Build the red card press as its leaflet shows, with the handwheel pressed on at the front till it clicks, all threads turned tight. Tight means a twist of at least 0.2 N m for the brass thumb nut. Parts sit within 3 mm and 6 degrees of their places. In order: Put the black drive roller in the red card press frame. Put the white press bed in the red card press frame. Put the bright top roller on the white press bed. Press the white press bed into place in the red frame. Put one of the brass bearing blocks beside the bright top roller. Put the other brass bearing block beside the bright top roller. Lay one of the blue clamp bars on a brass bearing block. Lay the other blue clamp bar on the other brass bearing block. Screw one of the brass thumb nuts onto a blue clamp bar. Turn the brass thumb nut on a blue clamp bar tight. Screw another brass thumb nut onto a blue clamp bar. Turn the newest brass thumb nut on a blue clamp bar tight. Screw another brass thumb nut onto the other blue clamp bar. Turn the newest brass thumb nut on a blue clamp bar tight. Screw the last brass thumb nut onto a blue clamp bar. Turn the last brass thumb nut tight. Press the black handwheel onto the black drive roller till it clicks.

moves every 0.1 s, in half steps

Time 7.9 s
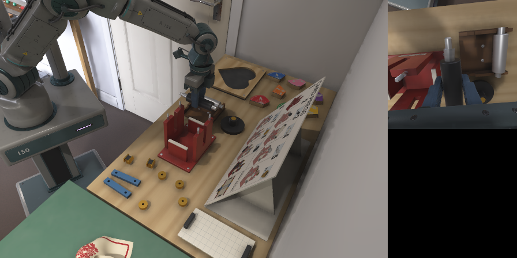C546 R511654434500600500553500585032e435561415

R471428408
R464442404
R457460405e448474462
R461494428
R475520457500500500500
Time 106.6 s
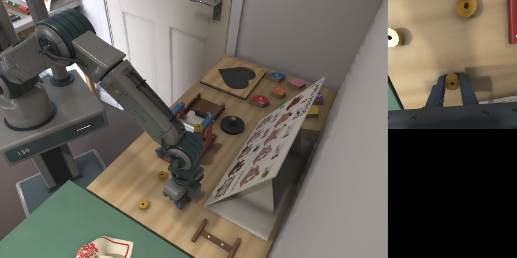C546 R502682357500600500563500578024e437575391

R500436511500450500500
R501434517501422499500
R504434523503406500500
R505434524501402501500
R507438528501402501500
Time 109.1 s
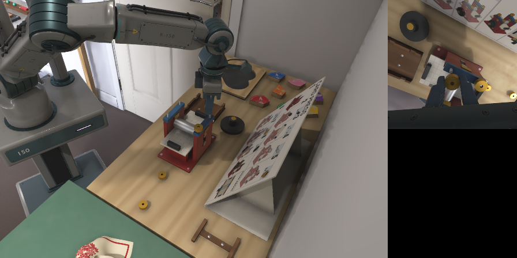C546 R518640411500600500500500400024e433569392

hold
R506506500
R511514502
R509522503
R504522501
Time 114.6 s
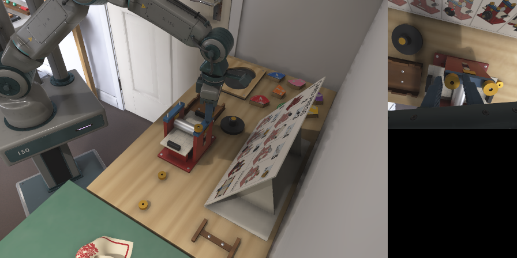C546 R520647411500600500478500402034e440565439

R499500499501404501500
R499500499501390501500
R500502500501386501500
R500500500501386501500
R500500500501386501500
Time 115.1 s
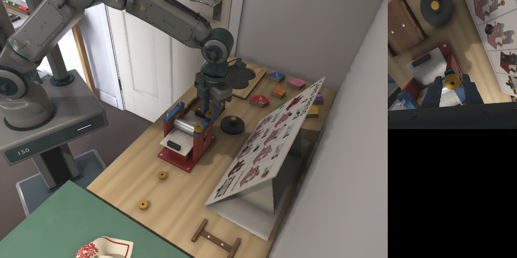C546 R520648411500600500566500425034e439564432

R500500500503386500500
R500500500503386500500
R500500497500386500500
R500500500500386500500
R500500500501386501500
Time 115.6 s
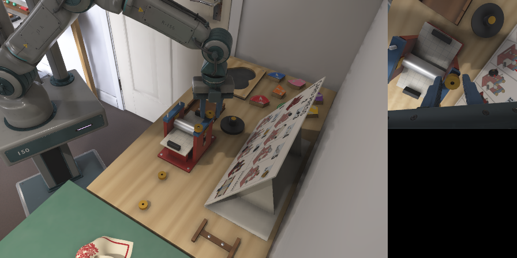C546 R520648411500600500598500518034e438563425

R500500500501386501500
R500500500501386501500
R499500501501386501500
R500500500501386501500
R499500499501386501500
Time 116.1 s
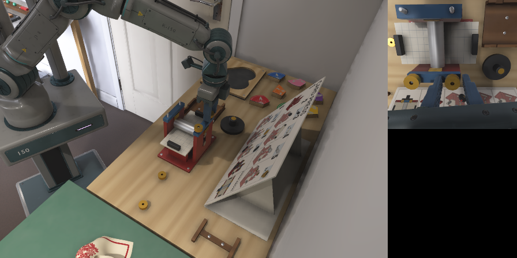C546 R520648411500600500536500593034e437563418

R500500500501386501500
R499500501503386500500
R499500501501386499500
R499500499500386500500
R500500500500386500500
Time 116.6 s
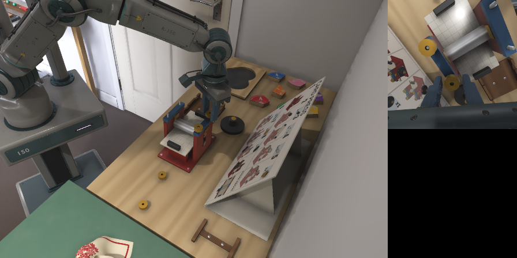C546 R520647411500600500439500579034e436564411

R500502500501388501500e499506480
R499500499501388501500
R500498500501386501500
R499500499501386501500
R499502499503386500500
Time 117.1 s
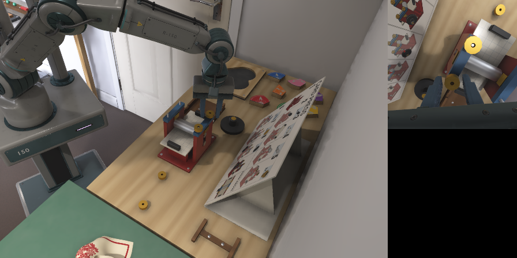C546 R520647411500600500400500490034e436566405

R499500501501386499500
R500500500500386500500
R500500500501386501500
R500500500501386501500
R499500499503386500500
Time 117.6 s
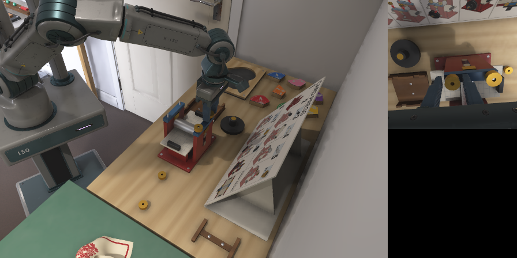C546 R520647411500600500456500410034e436569397

R497500500500402500500
R501500499500444500500
hold
R500500500
hold
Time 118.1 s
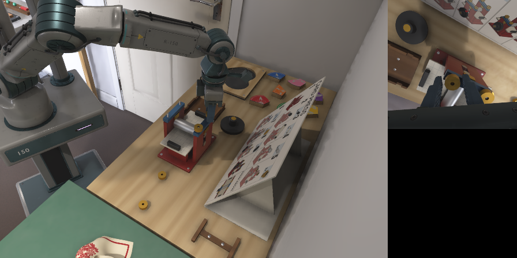C546 R520647411500600500500500400034e436571394

hold
R500500500500500500466
hold
hold
hold
R500500500500504500500
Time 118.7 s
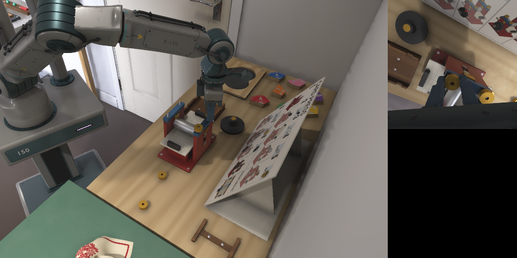C546 R520647411500600500500500400025e436571394

R500500500500538500500
R500500500500580500500
R500500500499606499500
R500500500499614499500
R499500499499614499500
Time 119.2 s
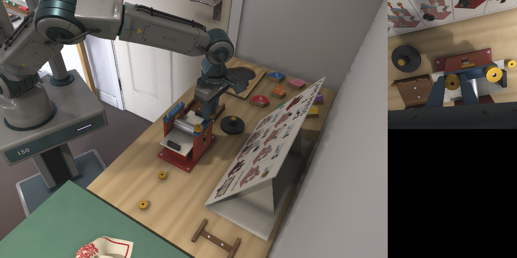C546 R520648411500600501430500429025e436568399

R499500499497614500500
R499500499497614500500
R499500499497614500500
R499498499499614501500
R499498499499614501500
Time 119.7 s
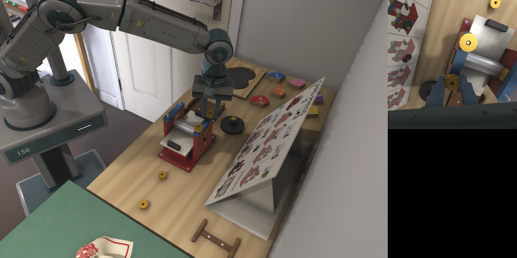C546 R520648412500600501403500523025e436565406

R499498499497614500500
R499498499497614500500
R499498499497614500500
R497498500499614499500
R497498500499614499500
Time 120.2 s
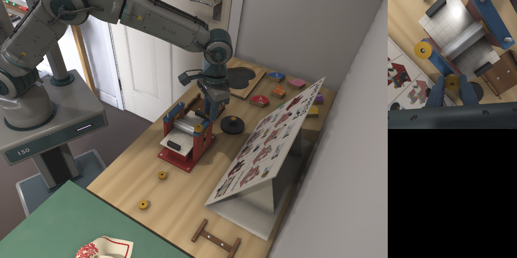C546 R520648411500600500468500595025e436563413

R497498500499614499500
R497498500499614501500
R497498500499614501500
R497498500499614501500
R499498499497614500500
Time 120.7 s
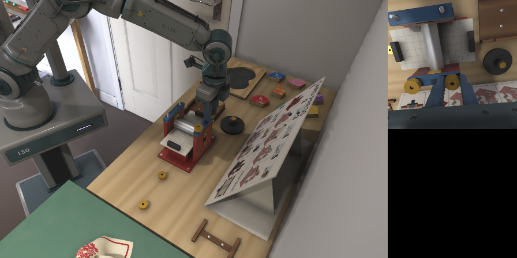C546 R520648411500600501564499576025e437563420

R499498499497614500500
R499496499497614500500
R497496500497614500500
R497496500497614500500
R497496500499614499500
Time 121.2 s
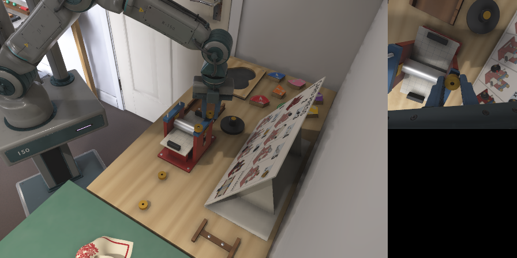C546 R520648411500600500599500485025e438563427

R497496500500614500500
R499496499499614499500
R499496499499614499500
R500496500499614499500
R499496501499614499500
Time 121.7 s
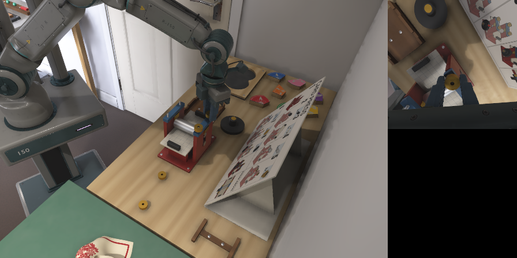C546 R520648411500600501539501408025e439564434

R499496501497614500500
R500494500497612500500
R500494500499578499500
R499494499499534499500
hold
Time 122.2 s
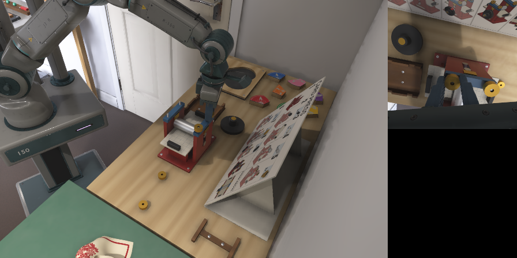C546 R520648411500600501474501403025e440566439

hold
R499494499500500500510
R499494499500500500509
hold
hold
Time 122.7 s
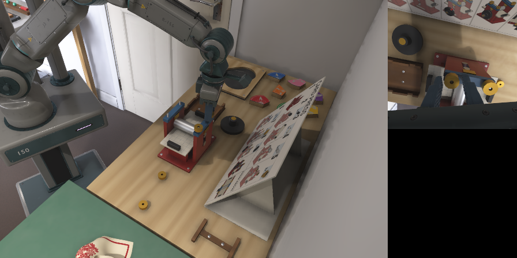C546 R520647411500600501474501403034e440566439

R500502500499496501500
R500502500500462500500
R500502500500420500500
R499500499500394500500
R500500500501386501500
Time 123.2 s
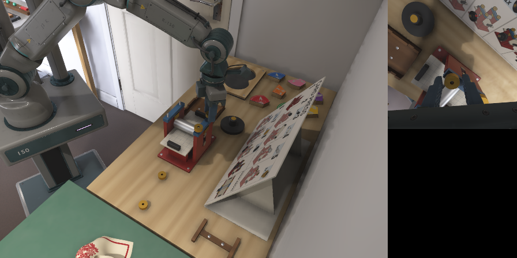C546 R520648411500600500531500405034e440564436

R500500500501386501500
R500500500501386501500
R500500500501386501500
R500500500503386500500
R500500500503386500500
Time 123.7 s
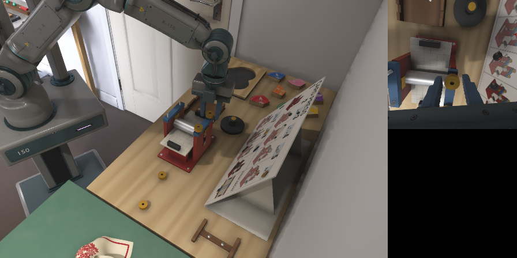C546 R520648411500600500597500477034e438563428

R500500500501386501500
R500500500500386500500
R500500500501386501500
R497500500501386501500
R500500500501386501500
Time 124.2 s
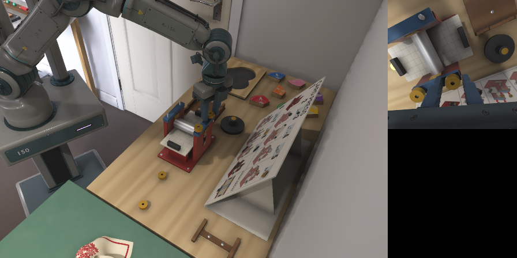C546 R520648411500600500570500571034e437563421

R500500500501386501500
R500500500503386500500
R499500501503386500500
R499500501500386500500
R499500501500386500500e498504482
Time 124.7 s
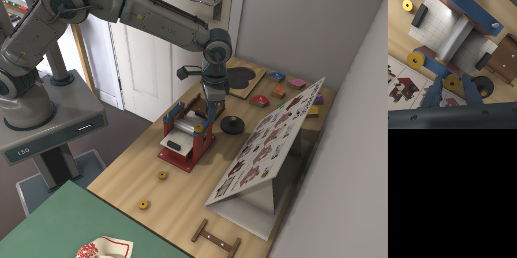C546 R520648411500600500476500597034e436563414

R500500500501386501500
R500500500501386501500
R500500500501386501500
R497502500501386501500
R499500499500386500500
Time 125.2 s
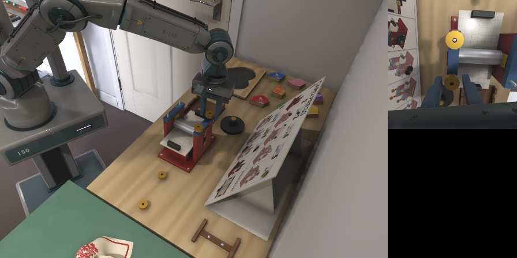C546 R520648411499600500405499530034e436565408

R499500499501384499500
R500500500503384500500
R500500500501386501500
R500500500500386500500
R499500499500386500500
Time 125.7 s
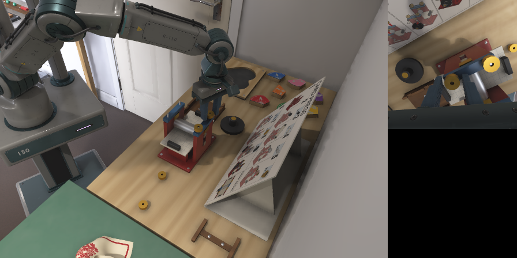C546 R520648412500600500425500433034e436567401

R499500499501386501500
R501500499501386501500
R500500500503390500500
R500500500503424500500
R500500500500466500500
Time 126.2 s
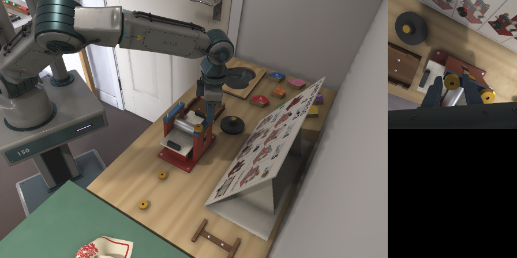C546 R520648411500600500500500400034e436571394

hold
R499500501500500500500
R499500499500500500466
hold
hold
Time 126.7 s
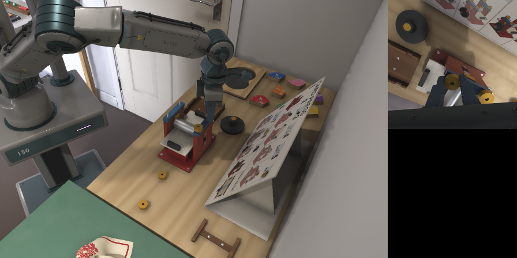C546 R520648411500600500502500400024e436571394

hold
R500500500500504500500
R500500500500536500500
R500500500500578500500
R500500500500604500500
R500500500499610499500
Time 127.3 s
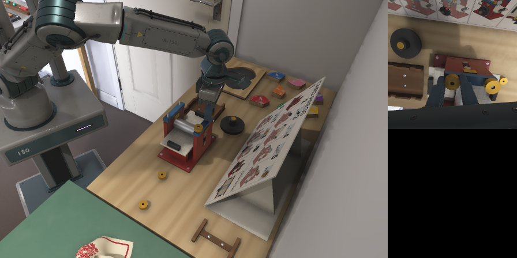C546 R520648411500600500457500410024e436569397

R500500500499610499500
R500500500497612500500
R499498499497612500500
R499498499497610500500
R499498499497610500500
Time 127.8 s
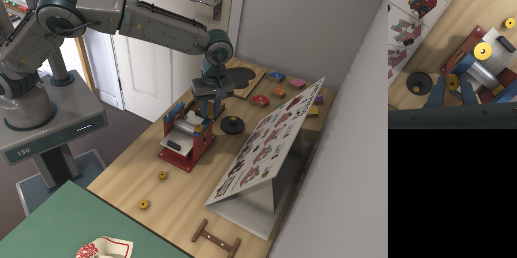C546 R520648412500600501401500486024e436566404

R499498499497610500500
R499498499499610501500
R499498499499612501500
R499498499497612500500
R499498499497610500500
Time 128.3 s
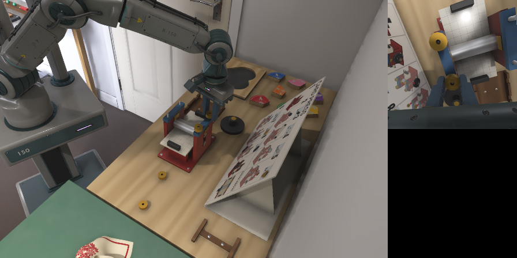C546 R520648412500600501435500576024e436564411

R499498499497610500500
R497498500497610500500
R497498500497610500500
R497498500499610499500
R497498500499612499500
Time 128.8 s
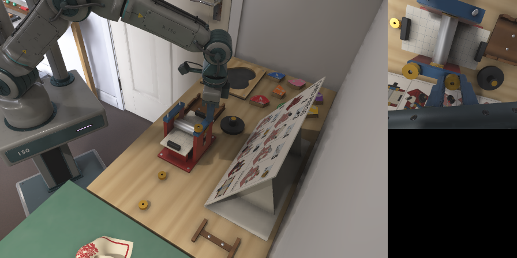C546 R521648411500600501527499596024e437563418

R497496500499612501500
R497496500499610501500
R497496500497610500500
R497496500497610500500
R497496500497610500500
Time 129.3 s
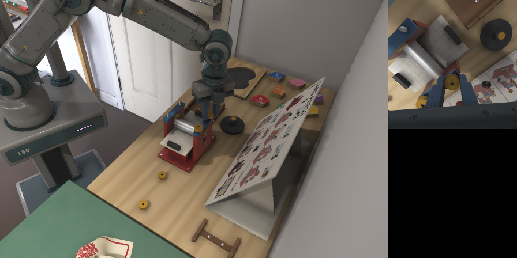C546 R520648411500600500595500530024e438563425

R497496500499612499500
R497496500499612499500
R499496501499610499500
R500496500499610499500
R500496500499610499500
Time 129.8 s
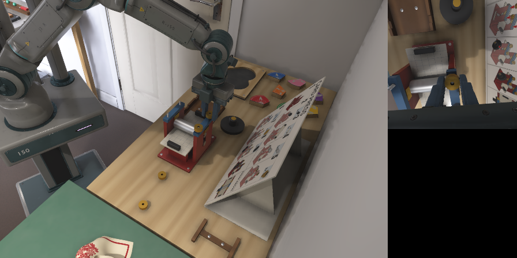C546 R520648411500600500577500436024e439564431

R500496500499610499500
R500494500499610499500
R500494500497608500500
R500494500497576500500
R500494500499536499500
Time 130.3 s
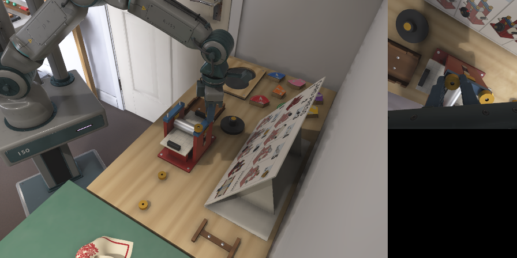C546 R520648411499600500499500400025e440566437

hold
hold
R499496499500502500510
R499496499500502500509
hold
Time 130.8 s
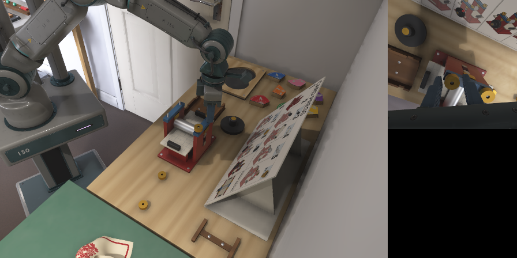C546 R520648411500600500495500400034e440565438

hold
R499500501
R497482500500496500500
R496460496500490500500
R476452472500464500500
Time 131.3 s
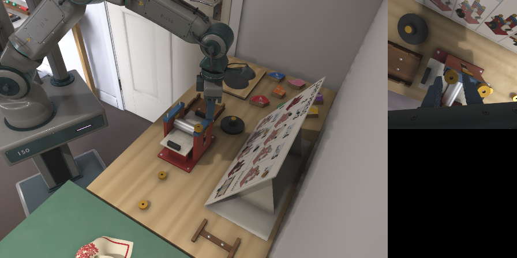C546 R519643411500600500500500400034e439564437

R453462445501434501506
R437486421501416501500
R435508417501410501500
R436524419501408501500
R438532417501408501500
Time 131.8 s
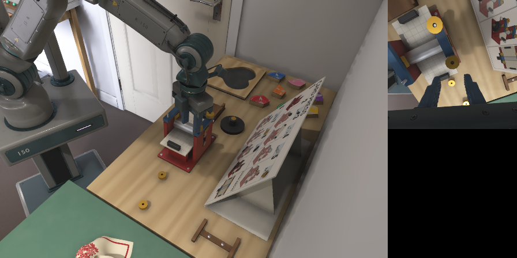C546 R504643391500600500569500428040e429555426

R438538417500410500500
R439542421500410500500
R439546424501410501500
R441550423501410501500
R441554426501410501500
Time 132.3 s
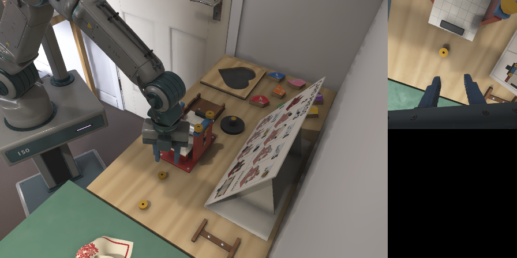C546 R489655370500600500600500500040e424554412

R442556430501408499500
R443560433501408499500e490510444
R443564438500410500500
R450560454500422500500
R461552469501438501500
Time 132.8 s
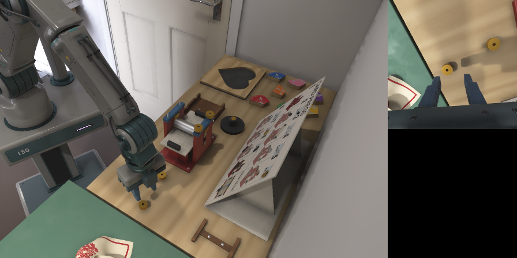C546 R475670355500600500573499569040e421556397

R477532484500462500500
R490514496500484500500
hold
hold
R504518498500514500500
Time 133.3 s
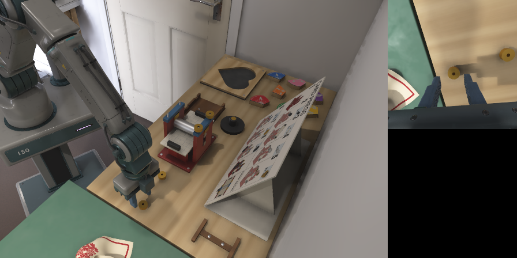C546 R473673354500600500565500576040e420557394

R507534501500524500500
R504546501499520501500
R501542501
R499532501
R500520500
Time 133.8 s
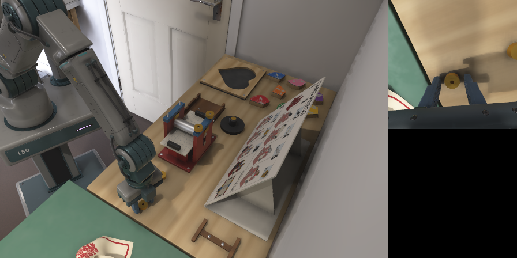C546 R474683354500600500573500569040e425562392

hold
hold
R500498500501500499460
hold
R500500500500500500500
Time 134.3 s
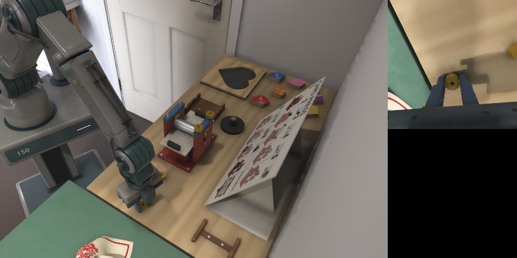C546 R474684354500600501573500568024e426563391

hold
hold
hold
R497478503500490500500
R497454509500474500500
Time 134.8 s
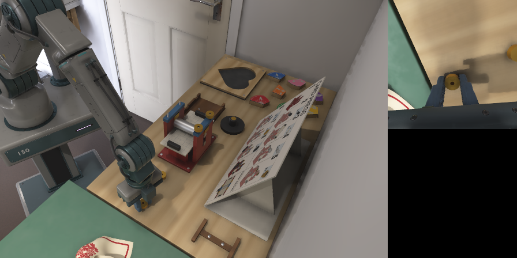C546 R474681354500600500569500572024e425562392

R496436516500444500500
R496434521500418500500
R498434526503404500500
R499434527503402500500
R501436531501402501500
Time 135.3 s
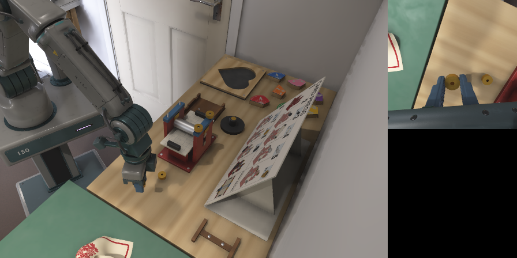C546 R474664360500600500501500600024e414553394

R504438537500402500500
R507440539500402500500
R507444539503402500500
R509446544503402500500
R510448548501402501500
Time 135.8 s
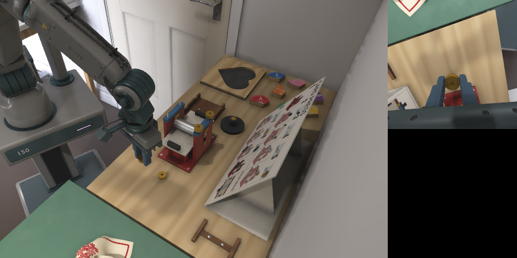C546 R475649371500600500423500564024e405547397

R512452552500402500500
R515456555500400500500
R516460556503400500500
R516464559503402500500
R519470562501402499500
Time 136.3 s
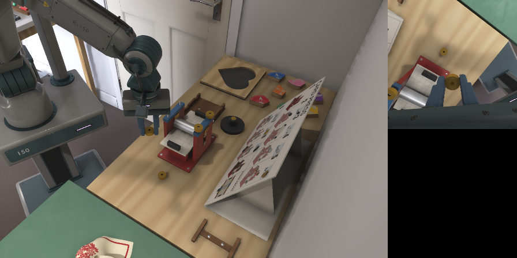C546 R479639386500600500402500480024e400544401

R519474564500402500500
R521482566500402500500
R522492567501402501500
R522504567503402500500
R521514566503404500500
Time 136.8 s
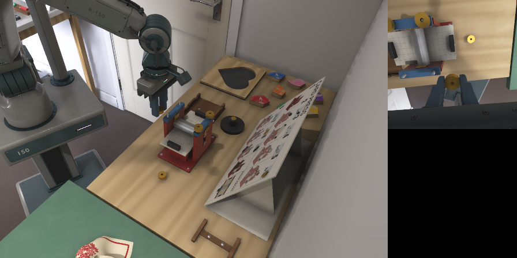C546 R484636403500600500453500412024e402545401

R517524557501410499500
R514526546501424499500
R508518527500454500500
R503508511500482500500
hold
